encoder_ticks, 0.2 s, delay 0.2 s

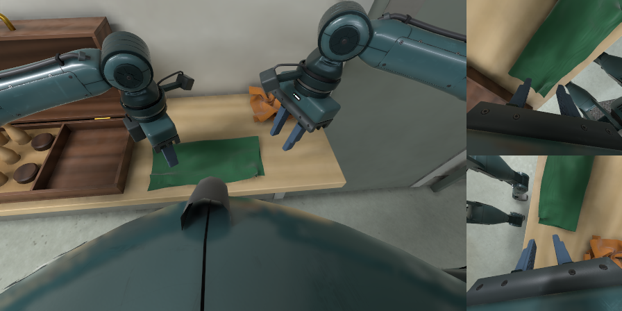R joints 76 49 -73 119 92 -89 -46, 379 -134 961, -6 22 -97, 91 42 4, 34. L joints 77 37 -80 116 81 -96 16, 387 113 929, 0 0 -100, -87 -49 0, 50. Torso joints 390. Base. Head -5 55. Camera 101 -6 1306, 57 -5 -82, -9 -100 0
2909,2601,1213,3401,3098,1039,1526,34,2919,2471,1138,3368,2971,954,2235,50,390,0,0,2048,1990,2674

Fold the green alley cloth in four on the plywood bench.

2889,2681,1247,3413,3148,1093,1595,34,2907,2421,1141,3336,2953,947,2435,50,390,0,0,2048,1990,2674
